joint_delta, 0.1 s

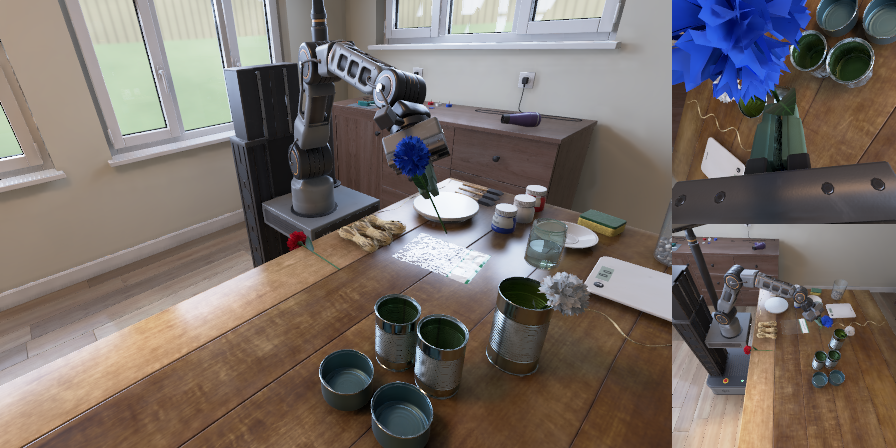R joints 15 19 83 -16 34 -124, 634 -187 1052, 63 -33 -70, -73 -55 -40, 3. Torso joints 368. Camera 958 -654 1284, -68 57 -47, 66 75 -5

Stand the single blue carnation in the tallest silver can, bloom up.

R461553432444490482503
